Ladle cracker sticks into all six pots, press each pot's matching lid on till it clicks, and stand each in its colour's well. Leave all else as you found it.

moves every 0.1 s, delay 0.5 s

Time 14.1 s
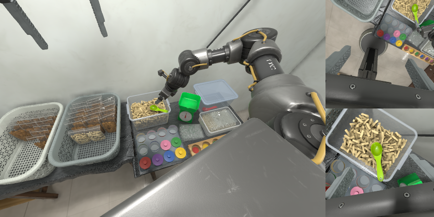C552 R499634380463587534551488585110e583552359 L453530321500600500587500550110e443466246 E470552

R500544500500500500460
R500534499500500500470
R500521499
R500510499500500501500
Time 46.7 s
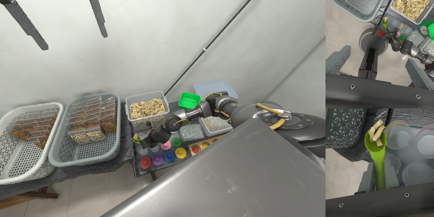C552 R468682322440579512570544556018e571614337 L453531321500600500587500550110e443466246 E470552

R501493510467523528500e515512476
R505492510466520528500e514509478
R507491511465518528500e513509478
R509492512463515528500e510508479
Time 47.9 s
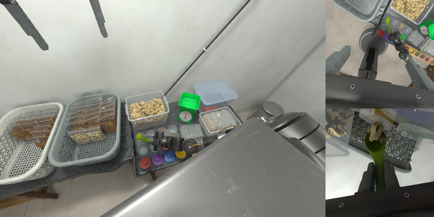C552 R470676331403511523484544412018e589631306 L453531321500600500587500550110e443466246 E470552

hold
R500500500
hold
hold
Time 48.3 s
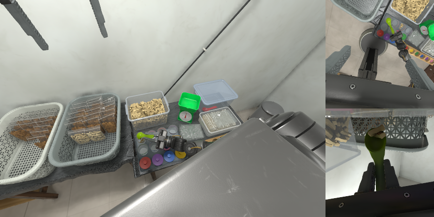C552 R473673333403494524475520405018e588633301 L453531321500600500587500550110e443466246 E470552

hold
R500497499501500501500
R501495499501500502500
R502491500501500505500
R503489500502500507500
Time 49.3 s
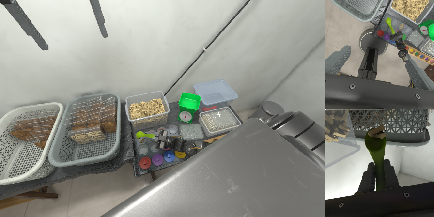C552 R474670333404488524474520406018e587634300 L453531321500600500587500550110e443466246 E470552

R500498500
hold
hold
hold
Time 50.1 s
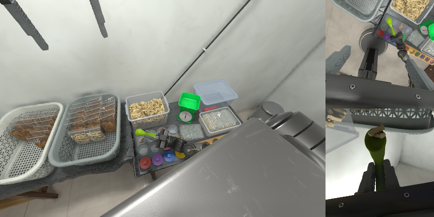C552 R475665333406478525471521407018e587635298 L453531321500600500587500550110e443466246 E470552

R503459527497499488500e524468537
R505469533498500491500e516472532
R508483542499500495500
R510493551
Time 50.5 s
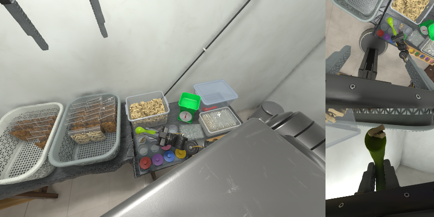C552 R475655338404488525473520406018e593630304 L453531321500600500587500550110e443466246 E470552

R512499555
R512500554500500499500
R510499549504499497500
R508499539510496493500
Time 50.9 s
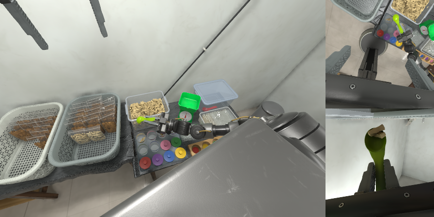C552 R477644350403499525476521405018e600618317 L453530321500600500587500550110e443466246 E470552

R502500520522492485500
R497502502533488477500
R494504492540486473500
R495506489542485472500
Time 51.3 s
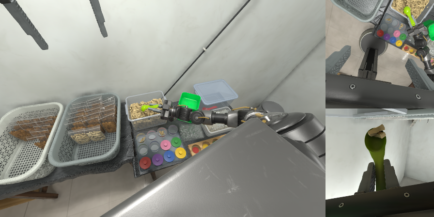C552 R481644372403500524477523405018e598614325 L453530321500600500587500550110e443466246 E470552

R496508489542484472500
R498509491541484472500
R499510494541483472500e491476519
R503510498539481473500
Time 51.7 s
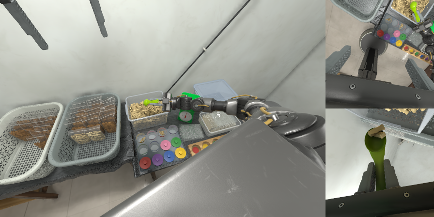C552 R481645376403520514502562422018e597603335 L453530321500600500587500550110e443466246 E470552

R509508506533474474500
R515506515527466474500
R518504523522461474500
R518503525520460473500
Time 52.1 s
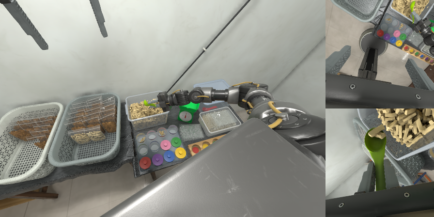C552 R480649372416553514550585481018e595592343 L453530321500600500587500550110e443466246 E470552

R517500527519460473500
R515498527520460472500
R512497527520460472500e441461518
R510496526520460472500
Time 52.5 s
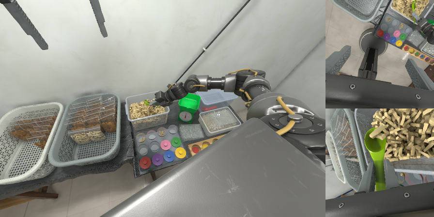C552 R485651377432573505570563533018e587581352 L453530321500600500587500550110e443466246 E470552

R508497526519461473500
R506502523517465475500
R502517517513475481500
R499532509507486487500
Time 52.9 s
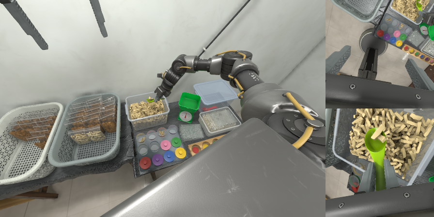C552 R492652388464593499553521582018e568566360 L453531321500600500587500550110e443466246 E470552

R497544502503495493500
R493545500501499496500
R490539499
R486532499
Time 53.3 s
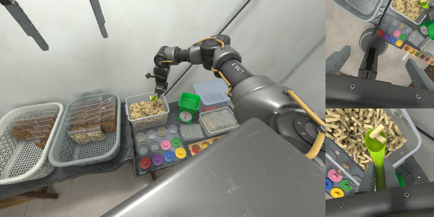C552 R495655398497599513507487599018e547559362 L453531321500600500587500550110e443466247 E470552

R485528499500500501500
R485526499500500502500
R485521500500499507500
R484516501500498513500
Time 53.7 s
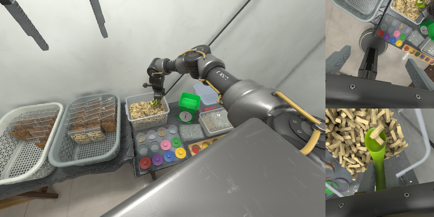C552 R493670399502599514504486599018e534570359 L453531321500600500587500550110e443466246 E470552

R485511501500497519500
R485506501501497523500
R485501501501497524500
R485495501501497523500
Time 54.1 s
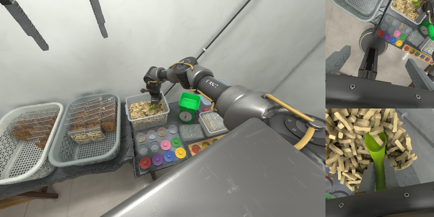C552 R487680399498599514504486599018e527578355 L453531321500600500587500550110e443466247 E470552

R487487501500497519500
R492479501500498515500
R497473496499501512500
R503470490496504510500
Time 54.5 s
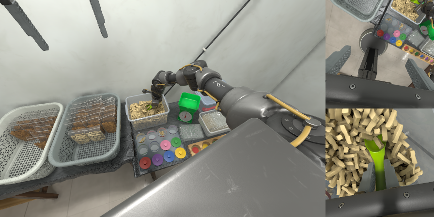C552 R481682399472595515504485599018e541581357 L453531321500600500587500550110e443466246 E470552

R506468481491508509500
R507468475486512507500
R504472474479516502500
R500477477472519496500
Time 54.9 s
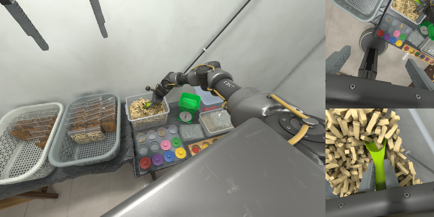C552 R479675399451586515505486599018e555581358 L453531321500600500587500550110e443466246 E470552

R496480481467520491500
R495482483466519488500
R496484487470516489500
R498489490477512492500
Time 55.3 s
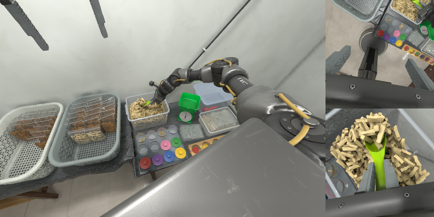C552 R480662391445583508522505597018e567576359 L453531321500600500587500550110e443466246 E470552

R499494494487507496500
hold
hold
hold
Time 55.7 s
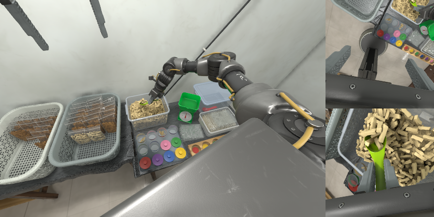C552 R480654383456587480551543575018e558571361 L453531321500600500587500550110e444466246 E470552

hold
hold
R500498500497501498500
R500497501492503496500
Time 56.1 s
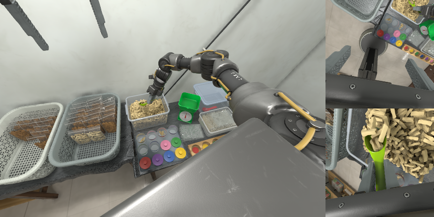C552 R479653382457587475554547570018e553571361 L453531321500600500587500550110e443466246 E470552

R498497502486506493500
R497497501482508491500
R496495501485507491500e441494490
R497495502489505494500e452498489
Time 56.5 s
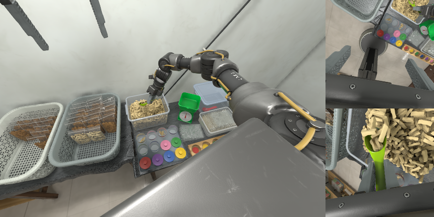C552 R479653382457587474555547569018e552570361 L453531321500600500587500550110e443466246 E470552

R499496501495503497500e472501493
Re489502497
hold
R501501500
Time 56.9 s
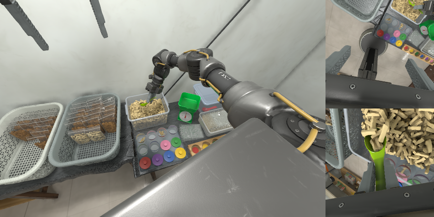C552 R478652383463584460566554552018e532568358 L453531321500600500587500550110e443466246 E470552

hold
hold
hold
R500502491502500500500e523501507
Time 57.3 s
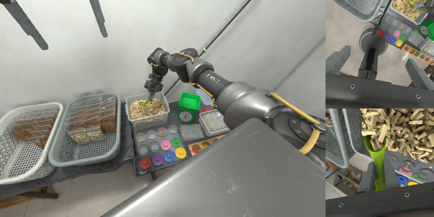C552 R478651383464583457569555548018e525569357 L453531321500600500587500550110e443466246 E470552

R499501485505499501500e545502512
R499498481508498502500e559505511
R498497476511498503500
R496497471513499504500
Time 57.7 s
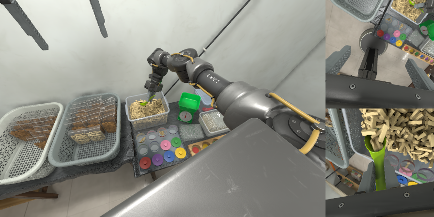C552 R478651383464583457569554548018e526569356 L453531321500600500587500550110e444466246 E470552

R495497467515499504500e547519497
R494499459518498504500e539521494
R493500452521497505500
R493500447522497506500
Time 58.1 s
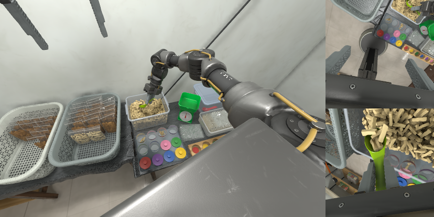C552 R477651376464586465567550555018e545570360 L453530321500600500587500550110e443466246 E470552

R493502448521497506500
R494509452518498505500
R494518457514498504500
R495531464508499502500
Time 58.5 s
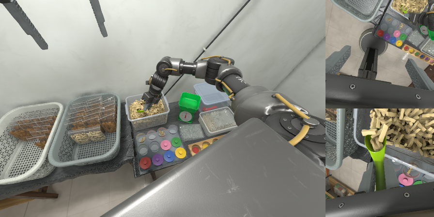C552 R475651360459590487563538568018e562578359 L453530321500600500587500550110e443466246 E470552

R496542469
R497548472501500500500
R498547473500502502500
R497541475496508506500
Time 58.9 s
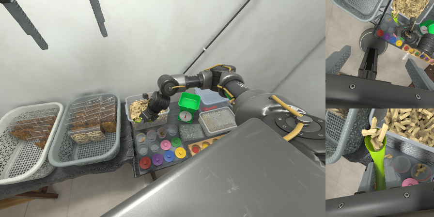C552 R472655339453587510558522578018e563586356 L453530321500600500587500550110e443466247 E470552

R496532479491515511500
R494520484485525517500e531531470
R493510490481532522500e534529466
R492502496477534525500
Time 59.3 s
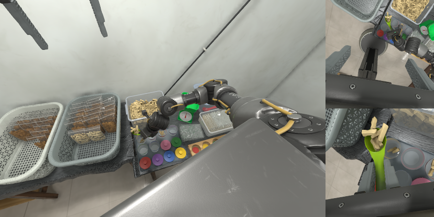C552 R471672329452587512559522578018e562602348 L453530321500600500587500550110e443466246 E470552

R492499501475533526500
R492496504472532527500
R494495506471530528500
R497494508469527528500
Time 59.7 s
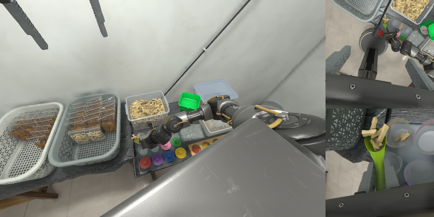C552 R468682321437576514573553544018e572615336 L453531321500600500587500550110e443467246 E470552

R500493510467524529500
R504492511465521529500
R507492511464518529500e512508479
R510491512463515529500
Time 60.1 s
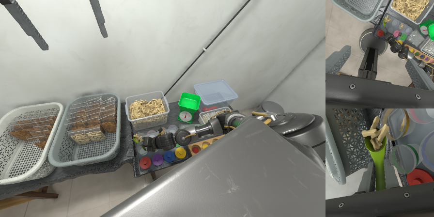C552 R465681322421559518559581494018e582624322 L453531321500600500587500550110e443466246 E470552

R511492513462512529500
R513493514462508529500
R512494513466505527500
R510493510475503522500
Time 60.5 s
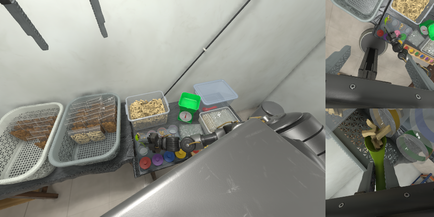C552 R467678327407530522509576435018e587628312 L453531321500600500587500550110e443466246 E470552

R507493505484502516500
R503493502493501510500
R501495500498500506500
hold
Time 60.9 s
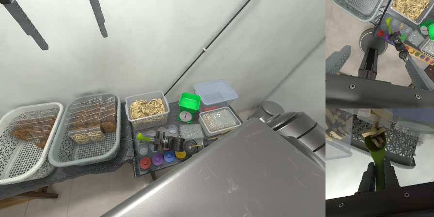C552 R472675332403504523479532408018e589632304 L453531321500600500587500550110e443466246 E470552

R500499500
hold
hold
hold
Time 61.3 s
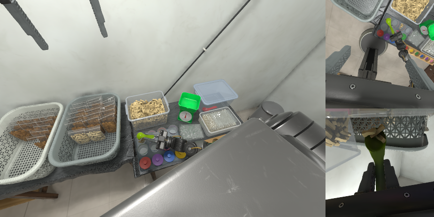C552 R473673333403494525475520405018e588634299 L453531321500600500587500550110e443466246 E470552

R497501497508500493500
R493503495516499486500
R489506492525498478500
R487509489532497472500
R486509487536494470500e497490524
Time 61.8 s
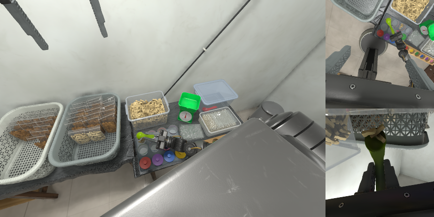C552 R474673333403493524475520405018e588634299 L453531321500600500587500550110e443466246 E470552

R488509487536491470500
R490508489535487471500
R492508490535484472500
R495507491535481473500
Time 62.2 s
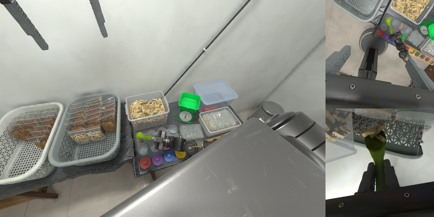C552 R470675331403509523484548414018e589631305 L453531321500600500587500550110e443466246 E470552

R498506491534479473500
R501505493532476473500
R504504495530473473500
R507503498529471473500e480478535
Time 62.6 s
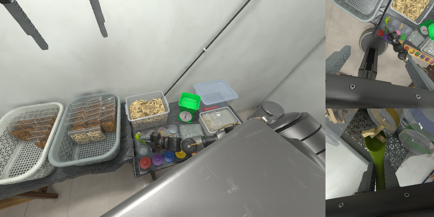C552 R465678325411540522528585455018e586627315 L453530321500600500587500550110e443466246 E470552

R508501500527469474500
R508497503524468475500
R508493508521468476500
R507484513516471480500
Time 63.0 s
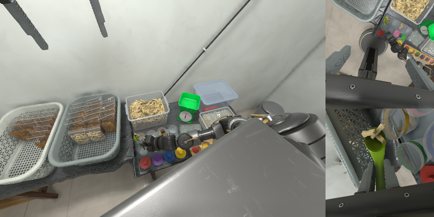C552 R465681322424563518565575510018e580623325 L453530321500600500587500550110e443466246 E470552

R506475517512476483500
R506464522508484488500
R504455524505490492500
R504451526502494495500
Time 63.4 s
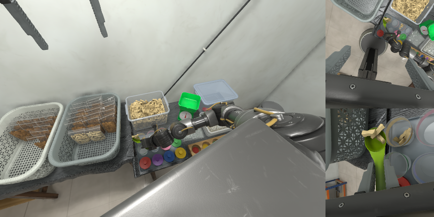C552 R469680323442580514569538562018e570612339 L453531321500600500587500550110e443466246 E470552

R503451527501494496500e494455522
R503459530501491498500e503460516
R502469535502487499500
R501485542502481501500
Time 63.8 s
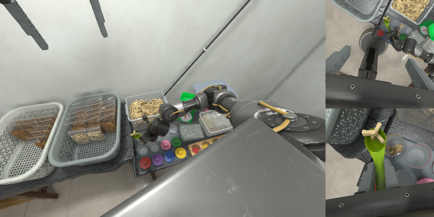C552 R471669331453587513556518581018e561597351 L453531321500600500587500550110e443466246 E470552

R500497547503476504500
R499506551503473506500
R497509553504472506500
R495511555504471506500
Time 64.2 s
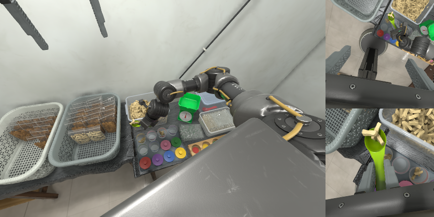C552 R473651343455589511546513588018e562581358 L453530321500600500587500550110e443466246 E470552

R493511553504471505500
R492512548504473505500
R491513543504476505500e441487504
R490517534503481504500e436491497
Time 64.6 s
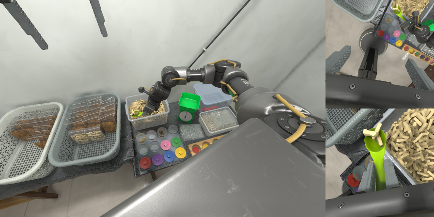C552 R472650362450587498513511599018e566578358 L453530321500600500587500550110e443466246 E470552

R488519524503487502500
R487522510502493501500
R487522502
R491518498
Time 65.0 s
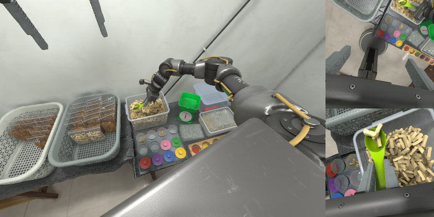C552 R470655382448583481474506596018e549575360 L453530321500600500587500550110e443466246 E470552

R492512497
R493506497501502500500
R493504496500503500500
R495502495500508500500
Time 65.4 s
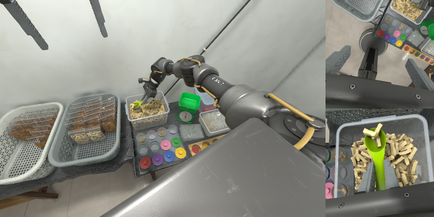C552 R465662391449582474457502590018e528578355 L453531321500600500587500550110e444466246 E470552

R497502492500512500500
R500500491500517500500
R501500490500519501500
R501500490500520501500
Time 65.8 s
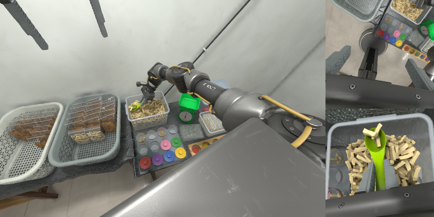C552 R461667390448582476459501591018e525580353 L453531321500600500587500550110e443466246 E470552

R500500490499520501500
R499500489499521501500e528520494
R498501489500521501500e523521492
R497501489500521501500
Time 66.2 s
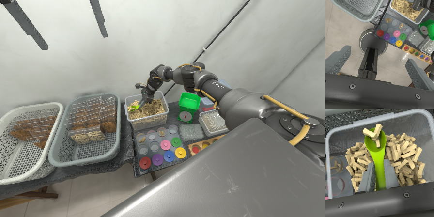C552 R461668387445582486477501597018e541583356 L453531321500600500587500550110e443466246 E470552

R497502489500521501500
R496501490500520500500
R496501490500519500500
R502497494500514500500
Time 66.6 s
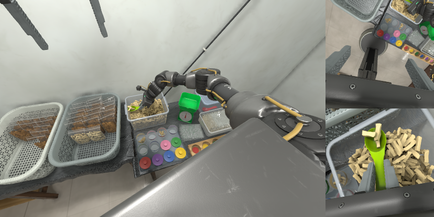C552 R461668383443582502506502600018e554591354 L453531321500600500587500550110e443466246 E470552

R510493498500509500500
R518488503500504501500
R521487505501501503500
R524487505504499509500
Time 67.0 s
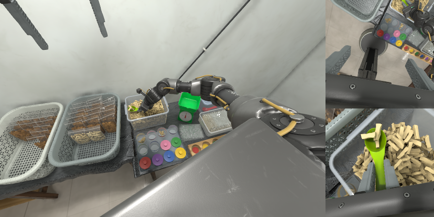C552 R460668379446582519535502594018e556596352 L453530321500600500587500550110e443466246 E470552

R524488504507498516500
R523489504509497519500
R520490503509497518500
R512493502506498512500
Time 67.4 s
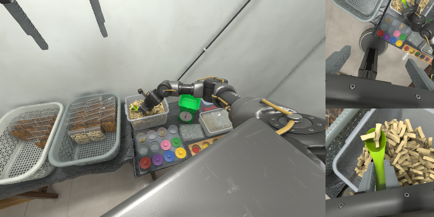C552 R466664379447581526546502589018e564595352 L453530321500600500587500550110e443466246 E470552

hold
R499499501
hold
hold
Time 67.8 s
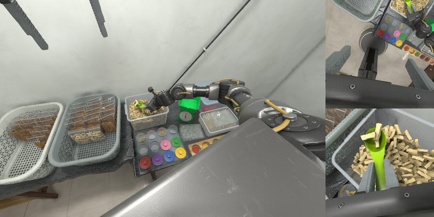C552 R474660380432566531543502590018e583597346 L453530321500600500587500550110e443466246 E470552

hold
R501498496494507501500
R499496493486515503500
R497493489477525505500
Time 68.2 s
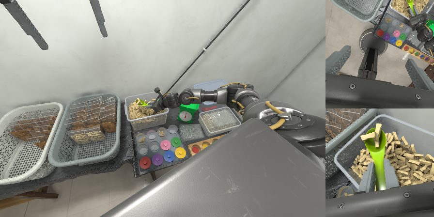C552 R476659380427560532541502591018e586598344 L453530321500600500587500550110e443466246 E470552

R495490487470531506500
R494487488467534507500
R493485491466535509500
R493484494467533513500
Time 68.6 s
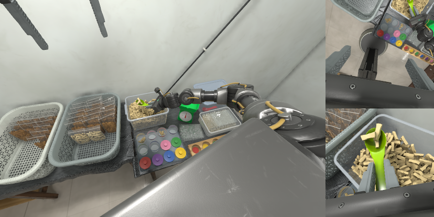C552 R476658380428561533547508588018e585599344 L453530321500600500587500550110e443466246 E470552

R493484496469531519500
R494486498472528526500
R494486499475527532500
R495484501476527535500
